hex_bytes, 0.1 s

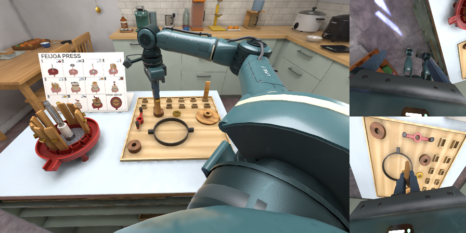R -76 325 511, 1 100 1, -39 0 92, 11. L -438 169 -9, 0 100 0, 65 0 76, 110. Base. Head -50 41. Camera 511, 0 66 75, 100 0 0

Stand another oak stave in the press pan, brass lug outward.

94C7E37DC7F680578BF0F800800800800800800000800800800800800
